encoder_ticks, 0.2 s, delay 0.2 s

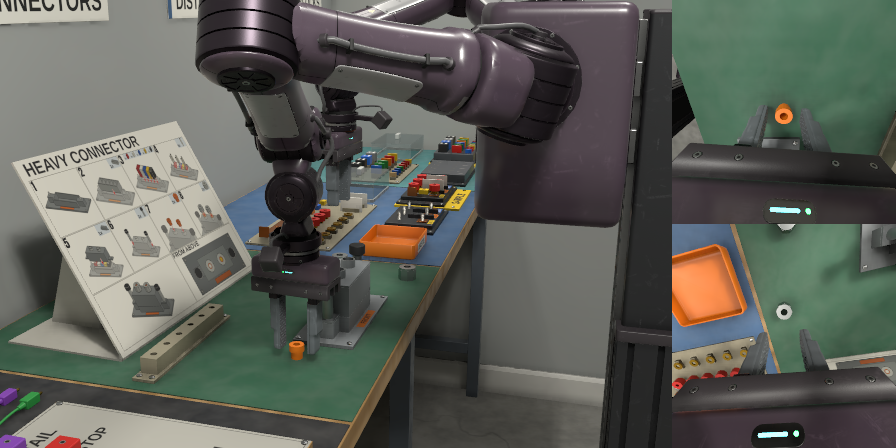R joints 131 52 -132 121 -71 16 -20, 416 -247 133, 0 0 -100, 14 99 0, 37. L joints 108 39 -126 126 -62 -3 -104, 357 154 24, 0 0 -100, 100 -9 0, 39. Torso joints 739. Base. Camera 11 1108 464, 28 -92 -26, -96 -29 0
3540,2639,542,3419,1240,2235,1820,37,3273,2496,617,3479,1339,2015,865,39,739,0,0,2048

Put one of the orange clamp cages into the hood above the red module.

3540,2638,542,3419,1240,2235,1820,37,3271,2499,621,3479,1336,2015,864,0,739,0,0,2048
